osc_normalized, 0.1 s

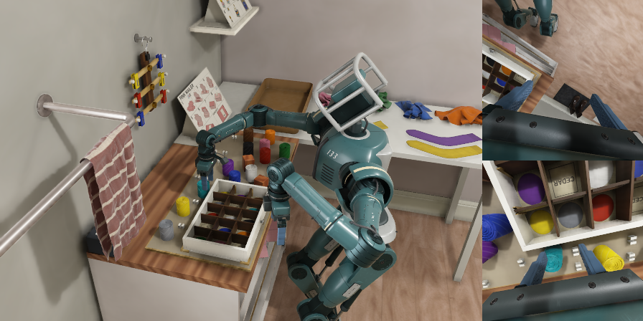R 554 -179 109, 0 0 -100, 36 93 0, 61. L 351 328 290, -1 -1 -100, 0 100 -1, 110. Base. Camera 560 1368 1210, -8 -84 -54, -100 9 0

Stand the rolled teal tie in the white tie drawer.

[0.035, -0.078, -0.009, 0.000, 0.000, 0.000, -0.11, 0.000, 0.000, 0.000, 0.000, 0.000, 0.000, -1.00, 0.000, 0.000, 0.000]
